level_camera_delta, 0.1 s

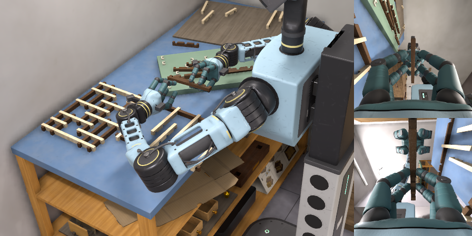R 13 948 1453, -56 -1 -83, 1 100 -2, 6, tips 19 -11 130, 19 11 131, -19 11 131, -19 -11 131. L -79 949 1437, 56 1 83, -2 -100 2, 23, tips 19 20 131, 19 -20 131, -19 -19 131, -19 19 131. Base. Camera 1911, -3 60 80, 100 6 0

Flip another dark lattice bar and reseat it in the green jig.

R505500515508496495494t500512495i500482491m500480490r500521489 L499500493490500508501t500500500i500500500m500499500r500500500 B500500500
